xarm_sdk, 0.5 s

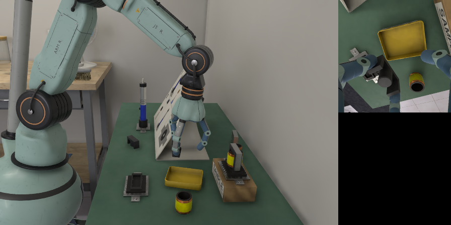R 277 -278 131, -8 9 -99, 2 -100 -9, 72, tips 0 -37 146, 44 25 147, -37 22 148. Base. Camera -166 -859 501, 52 78 -35, 83 -55 3
arm.set_servo_cartesian([276.8, -278.4, 131.4, -174.9, 4.6, 1.7])
arm.set_gripper_position(429)
arm.move_thumb(0.0, -37.3, 146.1)
arm.move_index(44.2, 25.5, 146.7)
arm.move_middle(-37.3, 21.9, 147.8)
base.move(0.0, 0.0, 0.0)

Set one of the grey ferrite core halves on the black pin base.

arm.set_servo_cartesian([179.5, -242.3, 73.5, -174.8, 5.2, 0.4])
arm.set_gripper_position(337)
arm.move_thumb(0.0, -24.9, 142.8)
arm.move_index(44.2, 25.0, 146.8)
arm.move_middle(-25.8, 7.6, 144.2)
base.move(-0.1, -0.1, 0.0)
